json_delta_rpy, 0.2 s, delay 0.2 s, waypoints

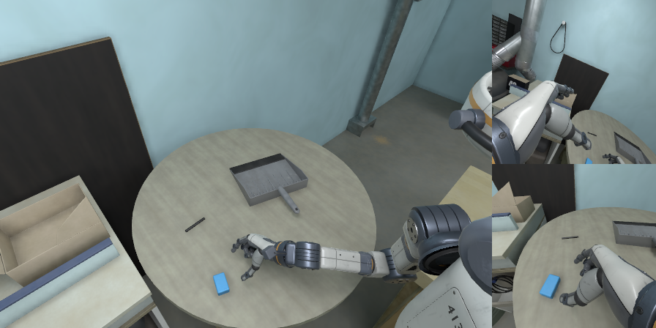R 431 -253 71, 58 25 -78, 41 -91 1, 49, tips 15 3 125, 15 90 125, 6 43 74, -10 40 66, -22 39 60. L 542 67 417, -10 -91 -39, -94 22 -26, 96, tips 15 12 123, 21 -106 124, 4 -106 125, -13 -107 122, -28 -104 102. Camera 394 122 826, 4 -72 -70, -100 -7 1

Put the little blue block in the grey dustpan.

{"right": {"position": {"x": -7.7, "y": 12.1, "z": 3.0}, "rotation": {"roll": 0.1, "pitch": 0.1, "yaw": 0.9}, "thumb": {"thumb_x": -0.1, "thumb_y": 0.6, "thumb_z": -0.1}, "index": {"index_x": 0.0, "index_y": 0.7, "index_z": -0.1}, "middle": {"middle_x": 0.0, "middle_y": -0.1, "middle_z": 0.2}, "ring": {"ring_x": -0.1, "ring_y": -0.7, "ring_z": -0.5}, "little": {"little_x": 0.8, "little_y": 0.1, "little_z": -0.8}}, "left": {"position": {"x": 0.0, "y": -0.2, "z": 0.2}}}
